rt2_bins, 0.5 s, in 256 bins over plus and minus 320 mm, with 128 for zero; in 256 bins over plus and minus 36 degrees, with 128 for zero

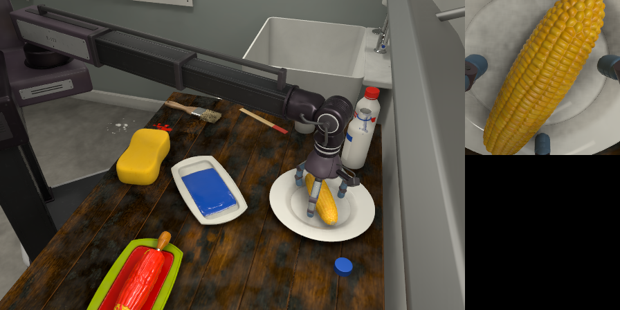R 543 -854 38, 0 0 -100, -93 37 0, 111, tips 0 -64 147, 55 32 146, -55 32 147. Camera 11 -1362 741, 37 68 -63, 88 -48 1

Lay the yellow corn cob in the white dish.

0 128 128 128 128 128 128 91 128 133 128 124 126 128 132 125 128
